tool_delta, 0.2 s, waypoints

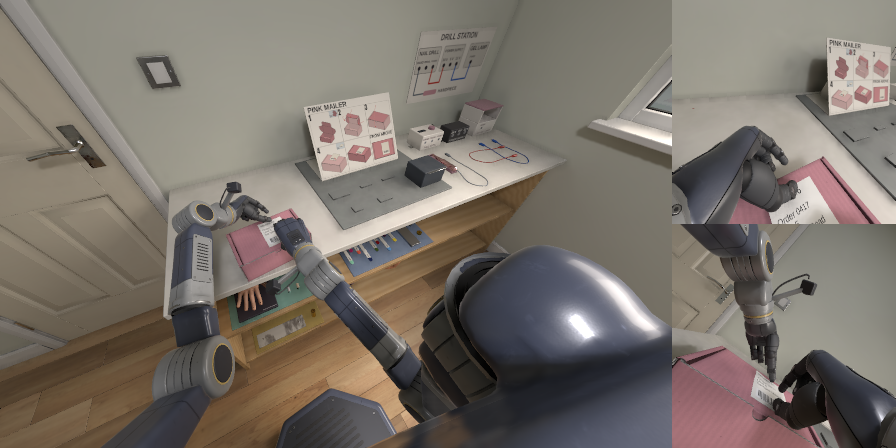R -163 494 434, -40 69 60, -38 -72 58, 1, tips 15 36 124, 16 61 126, 6 43 74, -10 40 66, -22 39 59. L -224 498 522, 62 74 27, 40 0 -92, 13, tips 15 -27 124, 15 -67 125, 7 -43 75, -10 -40 66, -22 -39 60. Base. Head -31 46. Camera 592, 0 72 70, 100 0 0

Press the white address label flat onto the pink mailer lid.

R500499502501500500511t500489502i500500500m500500500r500500501l500500501 L505516497500499500500t495500500i500500500m500500500r500501500l500501499 B500500500
